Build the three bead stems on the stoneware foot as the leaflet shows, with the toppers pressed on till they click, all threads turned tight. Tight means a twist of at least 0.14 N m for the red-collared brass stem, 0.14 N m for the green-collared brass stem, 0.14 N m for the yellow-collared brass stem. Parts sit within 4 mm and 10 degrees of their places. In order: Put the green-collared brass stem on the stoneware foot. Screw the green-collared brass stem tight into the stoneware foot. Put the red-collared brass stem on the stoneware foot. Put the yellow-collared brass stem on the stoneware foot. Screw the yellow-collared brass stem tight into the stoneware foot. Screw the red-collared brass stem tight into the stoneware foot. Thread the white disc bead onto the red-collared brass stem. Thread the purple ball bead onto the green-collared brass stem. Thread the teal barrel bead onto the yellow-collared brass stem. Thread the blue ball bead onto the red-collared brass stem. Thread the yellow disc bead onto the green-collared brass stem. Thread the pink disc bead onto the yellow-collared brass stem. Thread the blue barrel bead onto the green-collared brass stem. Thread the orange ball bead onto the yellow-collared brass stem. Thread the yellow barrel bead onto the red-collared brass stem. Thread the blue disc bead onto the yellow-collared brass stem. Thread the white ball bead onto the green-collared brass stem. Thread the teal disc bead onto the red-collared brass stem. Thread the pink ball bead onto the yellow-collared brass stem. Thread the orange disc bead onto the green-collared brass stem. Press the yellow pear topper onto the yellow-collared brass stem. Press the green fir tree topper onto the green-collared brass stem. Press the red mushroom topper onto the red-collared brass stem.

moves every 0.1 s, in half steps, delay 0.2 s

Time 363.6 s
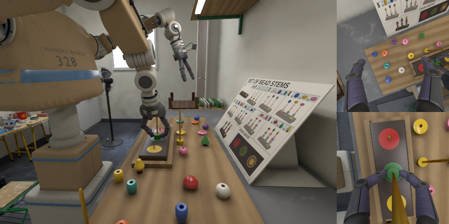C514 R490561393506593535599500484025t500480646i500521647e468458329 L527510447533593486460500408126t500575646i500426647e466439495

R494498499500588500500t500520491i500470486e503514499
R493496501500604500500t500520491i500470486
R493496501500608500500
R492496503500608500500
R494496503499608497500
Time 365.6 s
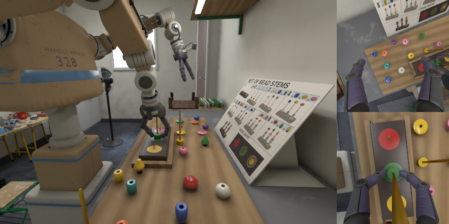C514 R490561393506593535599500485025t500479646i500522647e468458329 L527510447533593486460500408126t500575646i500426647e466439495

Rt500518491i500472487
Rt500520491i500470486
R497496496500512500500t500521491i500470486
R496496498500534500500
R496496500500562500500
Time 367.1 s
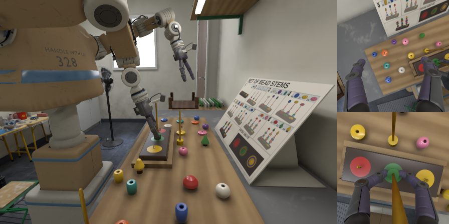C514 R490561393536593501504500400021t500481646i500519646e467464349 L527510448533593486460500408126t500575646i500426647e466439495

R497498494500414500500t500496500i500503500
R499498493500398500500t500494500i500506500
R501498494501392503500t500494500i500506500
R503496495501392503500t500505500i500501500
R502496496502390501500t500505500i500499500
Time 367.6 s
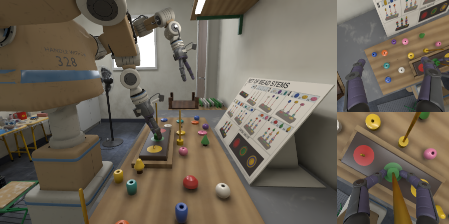C514 R489561393530593520559499419032t500476646i500524647e469461334 L527510447533593486460500408126t500575646i500426647e466439495

R502496496503404499500t500505500i500499500
R501498498502422501500t500505500e497480514
R499498497500462500500t500504499i500494499e494464533
R499496497500510500500t500511496i500483495
R496496498500554500500t500518492i500473489
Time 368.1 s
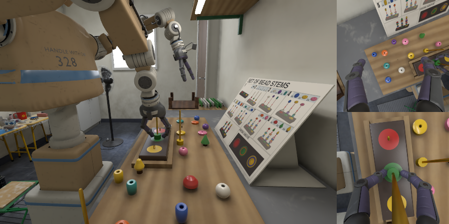C514 R489561393506593535599500484028t500480646i500525647e468459329 L527510447533593486460500408126t500575646i500426647e466439495

R494498499500586500500i500477490e504518497
R494498499501602498500t500516494i500480493
R493496501501610498500t500513496i500484495
R495496502500608500500t500515494i500481493
R495496502500608500500t500517493i500478491
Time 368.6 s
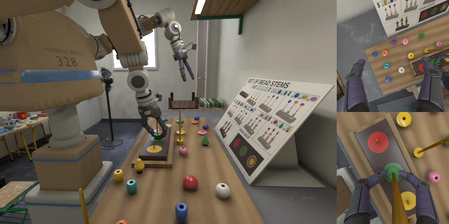C514 R489561393522593528579500439021t500482646i500520645e468458333 L527510448533593486460500408126t500575646i500426647e466439495

R496496503500596500500t500519492i500475490
R496496503501578498500t500521491i500473488e492534554
R496496500t500511496i500485495
R496496495500490500500t500499500i500499500
R497496494500446500500t500497500i500502500
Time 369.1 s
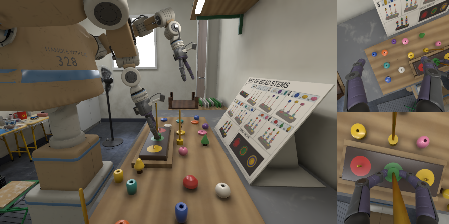C514 R489561393536593502504500400021t500483646i500520646e467464349 L527510448533593486460500408126t500575646i500426647e466439495

R497498492500414500500t500496500i500504500
R499498493500398500500t500493500i500506500
R501496494500394500500t500493500
R503496495500390500500t500505500i500496500
R503498495502392501500t500506500i500495500
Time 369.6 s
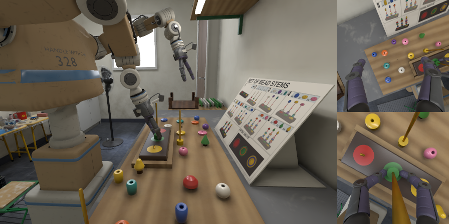C514 R489561393531593517550499413031t500477646i500524646e469462338 L527510447533593486460500408126t500575646i500426647e466439495

R504496497502402501500
R503496499502422501500t500506500i500495500e497482510
Rt500501499i500495500e495470531
R499496497500510500500t500502499i500499500
R495496497500554500500t500509496i500489496
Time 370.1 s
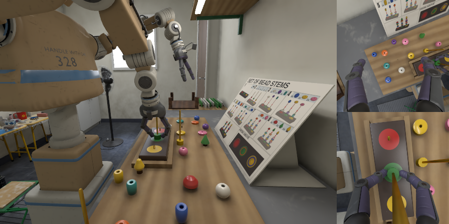C514 R490561393506593535599500484025t500480647i500522647e468458329 L527510447533593486460500408126t500575646i500426647e466439495

R494498499500588500500t500518493i500479491
R493498501500604500500t500522490i500471486e504524518
R493498501501610498500t500521491
R495496502501608498500t500521491
R494496503500608500500
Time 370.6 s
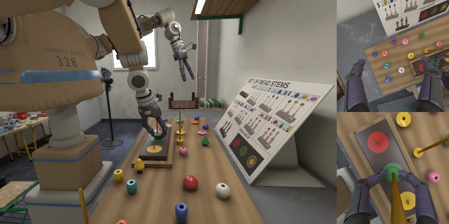C514 R489561393522594528579500439021t500481646i500520646e468458333 L527510448533593486460500408126t500575646i500426647e466439495

R495496504500596500500
R495496502500576500500e491530556
R496496500500538500500t500510496i500485494
R495496497500490500500t500499500i500499500
R497496494500446500500t500498500i500502500
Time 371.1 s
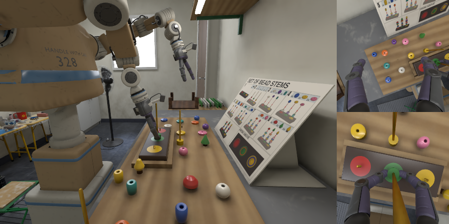C514 R490561393536593502505500400021t500482646i500520646e467464349 L527510448533593486460500408126t500575646i500426647e466439495

R497498492500414500500t500496500i500504500
R499498493500398500500t500494500i500506500
R501498494500394500500t500493500
R503496495502390501500t500499500i500496500
R505496496502388501500t500499500i500495500
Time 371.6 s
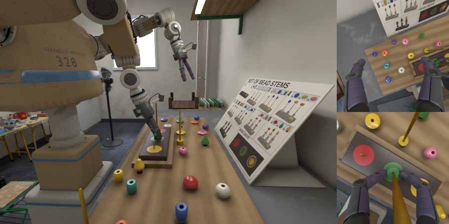C514 R489561393531593517550499413030t500477646i500524646e469462338 L527510447533593486460500408126t500575646i500426647e466439495

R505496496502402501500
R501498498502422501500i500495500e497482510
R500496500502452501500e496472534
R500496500500476500500t500501500i500499500
R498496499t500506499i500492497
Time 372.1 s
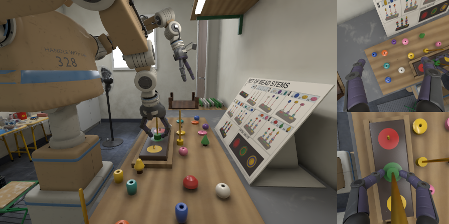C514 R490562392506593535599500484031t500474646i500521647e468458329 L527510447533593486460500408126t500575646i500426647e466439495

Rt500513496i500482493
Rt500519493i500472487
Ri500472487
R496498498500506500500t500517493i500471486
R496496498500518500500
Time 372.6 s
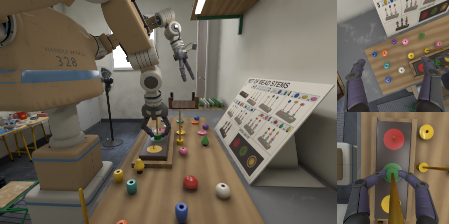C514 R490561393502593536600500495022t500479645i500518646e468456332 L527510448533593486460500408126t500575646i500426647e466439495

R496496498500532500500
R496498498500544500500
R495496497500552500500
R494498499500554500500
R494498499500554500500e503516504
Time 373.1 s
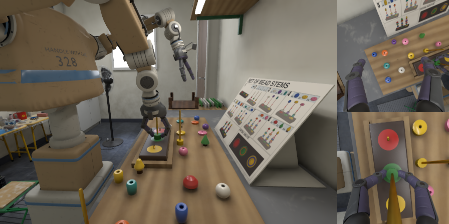C514 R490561393509593534597500475021t500479645i500517646e468456332 L527510448533593486460500408126t500575646i500426647e466439495

R494496499500556500500
R494496499500556500500
R495496502500554500500
R495496502500554500500
R495498502500554500500
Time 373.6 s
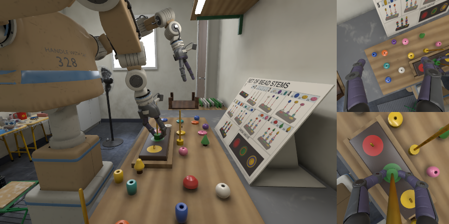C514 R490561393524593526573500432021t500479644i500517646e468458334 L527510448533593486460500408126t500575646i500426647e465439495

R495498502501554498500
R495498502500554500500
R495496502500554500500
R495496502500556500500
R495498502500546500500e496524529
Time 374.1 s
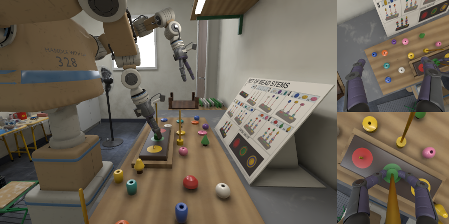C514 R490561393534593512533500406021t500480644i500517646e468460343 L527510448533593486460500408126t500575646i500426647e466439495

R493498501500528500500
R493498501500516500500e499516511
R495498502500510500500
R496496500500510500500
R496496500500510500500
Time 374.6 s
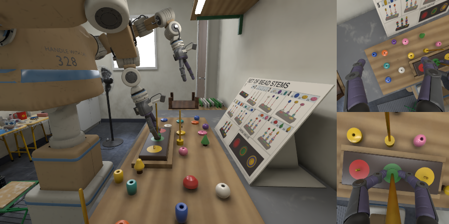C514 R490561393536593500501500400021t500480644i500517646e467464350 L527510448533593486460500408126t500575646i500426647e466439495

R496498500500504500500t500509497i500485494
R496498500500492500500t500501500i500500501
R496496500500486500500t500498500i500502500
R496498498500482500500t500496500i500503500
R499498497500482500500t500496500i500502499
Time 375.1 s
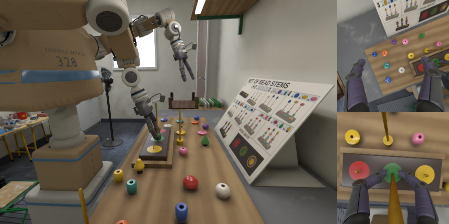C514 R490561393536593499498500400022t500479644i500519646e467465350 L527510448533593486460500408126t500575646i500426647e466439495

R499498497500482500500t500498500
R499498497500478500500t500501500
R499496497502472501500t500501500i500504500
R497496496500466500500
R497498496500464500500t500498501
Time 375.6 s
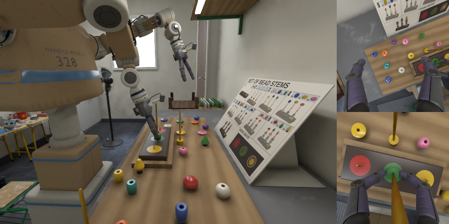C514 R490561393536593505515499401029t500476644i500522646e467464347 L527510448533593486460500408126t500575646i500426647e466439495

R497498496500464500500t500497501i500502500
R499496497500466500500
R499496497500450500500t500498501
R500498496502420501500
R501498494502400501500t500504500i500496500
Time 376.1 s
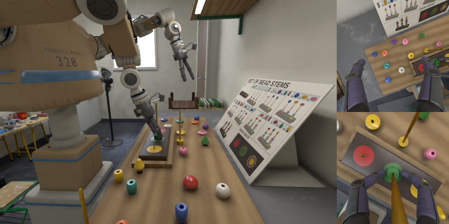C514 R490561393533593516545499411035t500474645i500526646e468462339 L527510448533593486460500408126t500575646i500426647e466439495

R501498494500392500500t500505500
R503496495500402500500t500505500i500496500
R501496498502422501500t500504500i500496500e497480510
R500496500502450501500t500502500i500496500e496472534
R499496497500476500500t500499500i500496500
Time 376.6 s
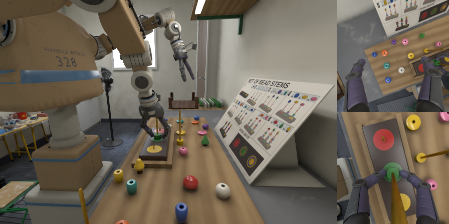C514 R490561392510594534596499472028t500478646i500523646e469460328 L527510447533593486460500408126t500575646i500426647e466439495

Rt500501500i500500501
Rt500509497i500490496
Rt500516494i500478491
R498498499t500521491i500471486
R498498499500502500500
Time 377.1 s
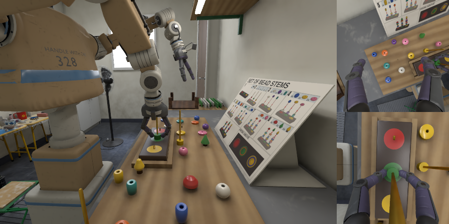C514 R490561393502593536600500494024t500479646i500520647e468456332 L527510448533593486460500408126t500575646i500426647e466439495

R498496499500510500500i500472487
R498496499501522498500
R496496498501538498500
R496496498500546500500
R498498499500488500500
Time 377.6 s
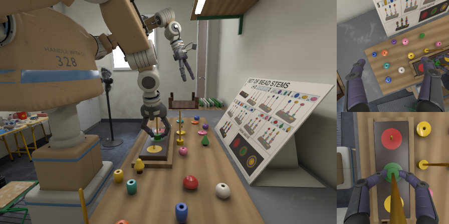C514 R490561393508593535598500479021t500481645i500519646e468456331 L527510448533593486460500408126t500575646i500426647e466439495

hold
hold
hold
hold
R496498498500520500500
R496498498500536500500
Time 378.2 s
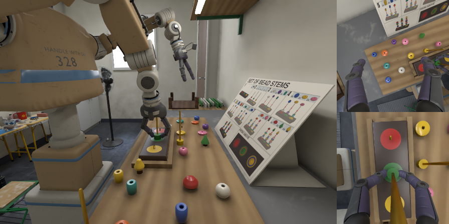C514 R490561393506593535599500484021t500481645i500518646e468456331 L527510448533593486460500408126t500575646i500426647e466439495

R496498498500530500500
hold
hold
hold
hold
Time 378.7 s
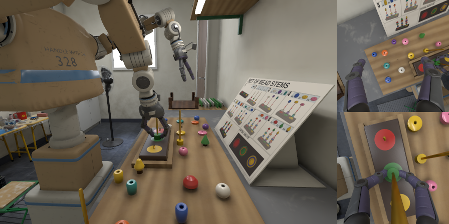C514 R490561393512593534594500467021t500481645i500519646e468456331 L527510448533593486460500408126t500575646i500426647e466439495

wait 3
Rt500510497i500485495
Rt500501500i500499500
Rt500498500i500502500
R499500497t500496500i500504500
Rt500493500i500507500
Rt500492500i500507500
Rt500495500i500505500
hold
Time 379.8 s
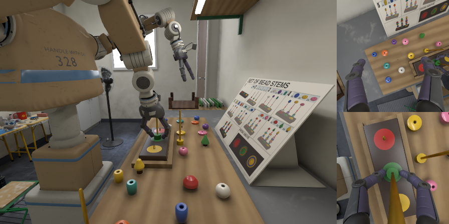C514 R490562392512593534594500467033t500475646i500525647e468456331 L527510448533593486460500408126t500575646i500426647e466439495

hold
R496496498
R495484493
R493464483500502500500
R487450459500506500500
R480444431500514500500
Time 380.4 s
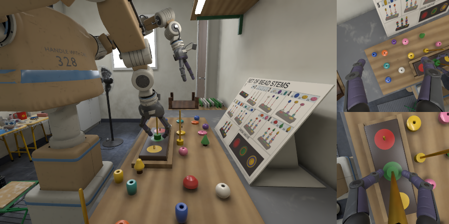C514 R489560391512593534594500467040t500471646i500528647e468455330 L527510448533593486460500408126t500575646i500426647e466439495

R474446407502522501500e474470398
R471454392500530500500e467490381
R467462383499536502500e459502377
R466466380499542502500e448504384
R467472383499546502500e440514390
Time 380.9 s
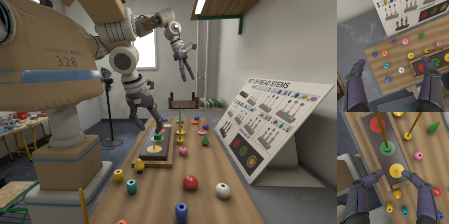C514 R484547370519593531586499450040t500471646i500528647e462447309 L527510447533593486460500408126t500575646i500426647e466439495

R467476386499546502500e432518397
R468478384497546501500e424520404
R468480379497548501500e413518411
R467484381497546501500e407528419
R468486384497546501500
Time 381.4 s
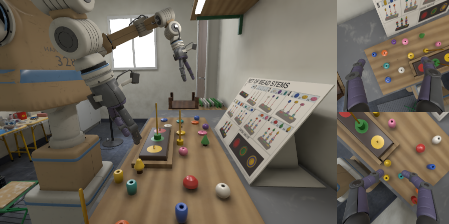C514 R476540339529593522559500420040t500471646i500528647e445450280 L527510447533593486460500408126t500575646i500426647e466439495

R469488391497542501500
R473492405499532502500
R477494415499524502500
R482496432497516501500
R486496450498512499500
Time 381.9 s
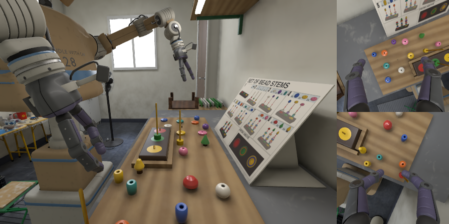C514 R469538311535593511528501404040t500471646i500528647e418459262 L527510447533593486460500408126t500575646i500426647e466439495

R489496465498508499500
R492496480
R496496491499502502500
hold
hold
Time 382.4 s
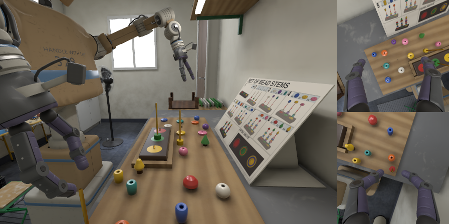C514 R467537300535593508521500402040t500471646i500528647e405466258 L527510447533593486460500408126t500575646i500426647e466439495

hold
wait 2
R497496505
R496496507
R497496505
hold
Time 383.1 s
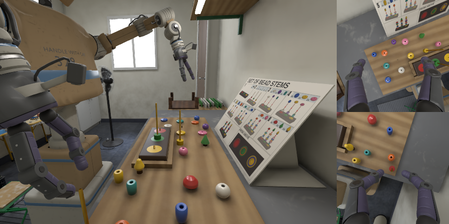C514 R467537300535593508520500402040t500471646i500528647e405466258 L527510447533593486460500408126t500575646i500426647e466439495

hold
R499518502
R499542502
R498566504
R498584504
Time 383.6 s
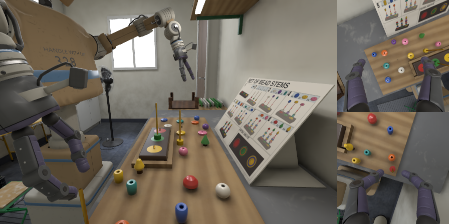C514 R467540300535593508521500402040t500471646i500528647e405466258 L527510447533593486460500408126t500575646i500426647e466439495

R496590503e515528501 Le502500496
R496584500
R496568500
R497548501499500497500t500504500i500495500
R496532503
